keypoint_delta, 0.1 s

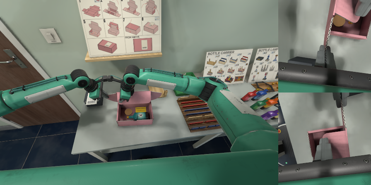R -107 516 368, -36 93 -2, -7 -1 100, 0. L -206 537 417, 35 92 21, 7 20 -98, 2. Base. Head -4 50. Camera 1441, 0 77 64, 100 0 0

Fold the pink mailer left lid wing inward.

R529493465500501501499500510 L501503500498500505498502497 B500500500
